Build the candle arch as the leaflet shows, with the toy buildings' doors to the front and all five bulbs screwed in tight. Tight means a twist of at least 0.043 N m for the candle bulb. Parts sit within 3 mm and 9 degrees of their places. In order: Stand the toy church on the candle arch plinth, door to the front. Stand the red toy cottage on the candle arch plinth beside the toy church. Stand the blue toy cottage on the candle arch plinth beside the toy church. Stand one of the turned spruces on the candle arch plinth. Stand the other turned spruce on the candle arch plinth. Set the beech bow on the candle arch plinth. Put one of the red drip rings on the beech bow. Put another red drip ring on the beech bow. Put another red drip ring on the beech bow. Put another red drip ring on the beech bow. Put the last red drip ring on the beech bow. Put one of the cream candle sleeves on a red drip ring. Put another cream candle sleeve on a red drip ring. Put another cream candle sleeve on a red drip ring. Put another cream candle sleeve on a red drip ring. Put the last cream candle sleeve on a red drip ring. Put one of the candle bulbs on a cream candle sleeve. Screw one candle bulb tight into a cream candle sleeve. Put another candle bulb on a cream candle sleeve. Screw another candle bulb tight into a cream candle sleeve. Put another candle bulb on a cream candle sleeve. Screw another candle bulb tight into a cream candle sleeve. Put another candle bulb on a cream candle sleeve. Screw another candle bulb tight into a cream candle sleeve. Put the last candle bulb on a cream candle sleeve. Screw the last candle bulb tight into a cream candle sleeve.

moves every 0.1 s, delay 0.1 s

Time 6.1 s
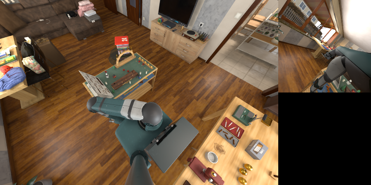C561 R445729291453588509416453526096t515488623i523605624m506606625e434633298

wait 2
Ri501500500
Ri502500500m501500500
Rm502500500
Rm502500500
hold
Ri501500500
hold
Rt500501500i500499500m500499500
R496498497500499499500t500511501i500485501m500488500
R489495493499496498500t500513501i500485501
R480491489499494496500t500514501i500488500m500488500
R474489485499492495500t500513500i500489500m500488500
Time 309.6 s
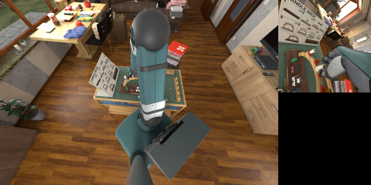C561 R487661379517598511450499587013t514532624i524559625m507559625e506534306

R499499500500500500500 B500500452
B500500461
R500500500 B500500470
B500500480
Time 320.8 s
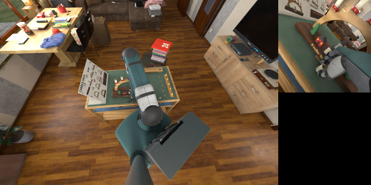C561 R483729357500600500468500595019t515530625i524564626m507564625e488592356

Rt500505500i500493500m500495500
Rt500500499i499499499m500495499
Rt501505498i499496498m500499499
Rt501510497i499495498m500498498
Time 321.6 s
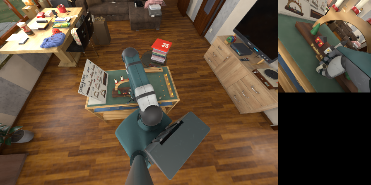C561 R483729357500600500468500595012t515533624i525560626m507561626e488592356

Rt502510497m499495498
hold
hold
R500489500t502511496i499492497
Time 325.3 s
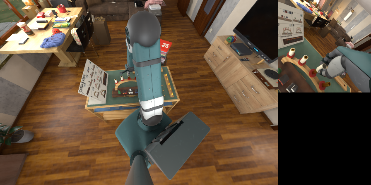C561 R476664387496600502474497596011t514533624i524559626m506560625e503538314

R500506500
R500506500
R500506500
R500506500
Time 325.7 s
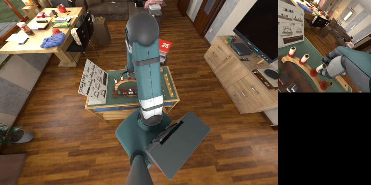C561 R476667387496600502474497596011t514533624i524559626m506560625e502539316

R500506500
R500506500
R500506500
R500506500
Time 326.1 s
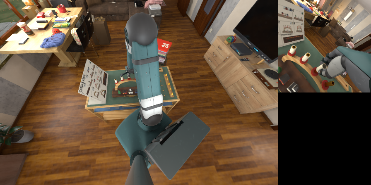C561 R476669387496600502474497596011t514533624i524559626m506560625e502540319

R500506500
R500505500
R500505500
R501506500
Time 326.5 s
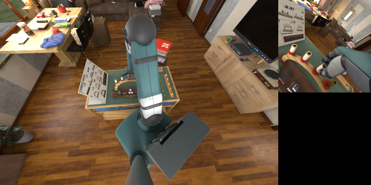C561 R476672387496600502474497596011t514533624i524559626m506560625e501542321

R501506499
R500505500
hold
hold
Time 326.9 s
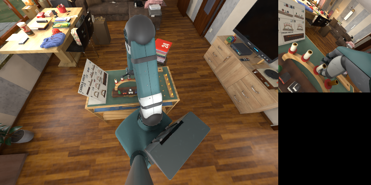C561 R476674387496600502474497596011t514533624i524559626m506560625e500543323

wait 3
Rt500506499i499496499m500498499
Rt499500500i500499500m500499500
Rt500498500i500502500m500502500
Rt500496500i500504500m500504500
Ri500505500m500505500
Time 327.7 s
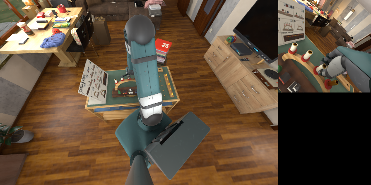C561 R476674387496600502474497596014t514531625i524560626m506560625e500543323

Ri500504500m500503500
Rt501500500m500501500
Ri500501499
hold
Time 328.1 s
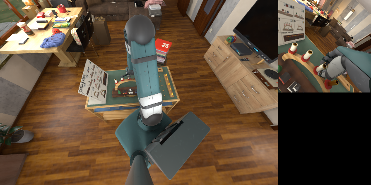C561 R476674387496600502474497596021t514529625i524565626m506565625e500543323

hold
hold
Rm501500500
Ri500499500
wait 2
R500488499t501497500i500504500m500503500
R500477499
R501473499
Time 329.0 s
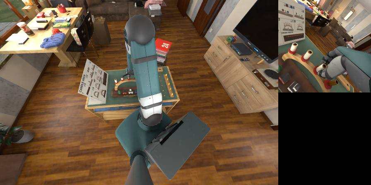C561 R476673387496600502474497596022t515528625i524565625m507565625e501542321

R504477499500501500500
R509484498500502500500
R515489496500503500500
R525495492499505500500
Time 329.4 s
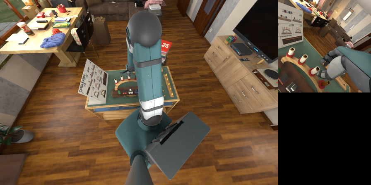C561 R478663386496600503475497597027t515526625i524568625m507568625e504537313

R533500489499507499500
R535504489499507499500
R534506490499507499500
R531510491500507499500
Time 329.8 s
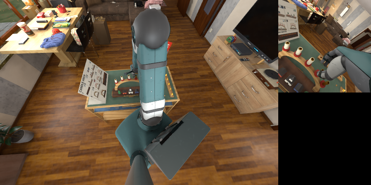C561 R489662382497600502484497599027t515526625i524568625m507568625e508535309

R529515492500507499500
R530524492500507499500
R532532491499508499500
R534539490499509499500
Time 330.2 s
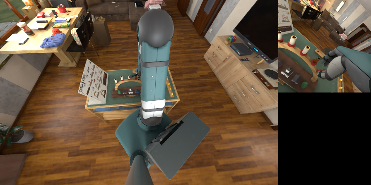C561 R501669379498600502493498600027t515526625i524568625m507568625e511536313

R535542490500509499500
R536543489500509499500
R536543489499509499500
R535544489499509499500
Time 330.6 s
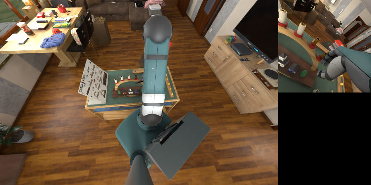C561 R514685374499600501506499600027t515526625i524568625m507568625e516546329

R534544490500509499500
R532541491500509499500
R529537491500508499500
R525531492500507499500
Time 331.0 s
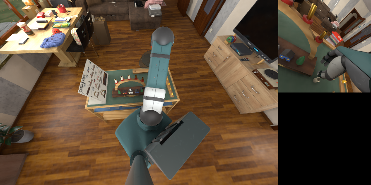C561 R527703370499600500519500598027t515526625i524568625m507568625e526562344

R521526493500506500500
R516520495500505500500
R512515496500503500500
R507508498
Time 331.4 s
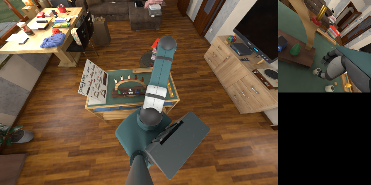C561 R535714368500600500527500596027t515526625i524568625m507568625e535574350

hold
R501500499500500500500
hold
hold
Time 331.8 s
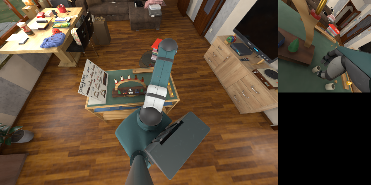C561 R537717367500600500529500596027t515526625i524568625m507568625e536577351

hold
hold
R502509505
R504519508
R504524508500501500500
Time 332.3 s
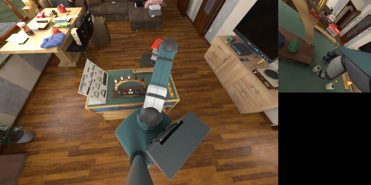C561 R537718368500600500529500596027t515526625i524568625m507568625e537578352

R502522505
R501518502
R500514500
R500508500
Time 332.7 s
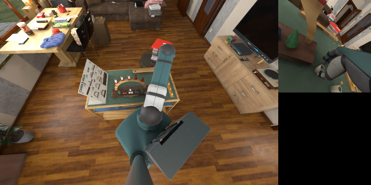C561 R539727370500600500529500596027t515526625i524568625m507568625e538587355

hold
R500500500
hold
Rt500507500i500495500m500495500
hold
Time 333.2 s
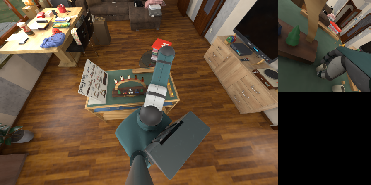C561 R539729370500600500529500596027t515526625i524568625m507568625e538589356

Rt500507500i500495500m500495500
Rt500506500i500495500m500495500
Rt500506500i500495500m500495500
Rt500502499i499499500m500499500
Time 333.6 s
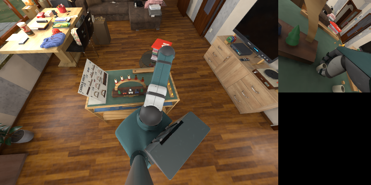C561 R539729370500600500529500596014t515533625i524563626m507562626e538589356

Rt500506497i499498499m499498498
Rt501511496i499496498m499496497
Rt501512496i499495498m499495497
Rm500495498
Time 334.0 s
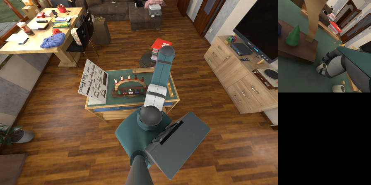C561 R539729370500600500529500596012t515534624i524562625m506561625e538589356

hold
hold
R498491502500499500500
R494480504500498500500
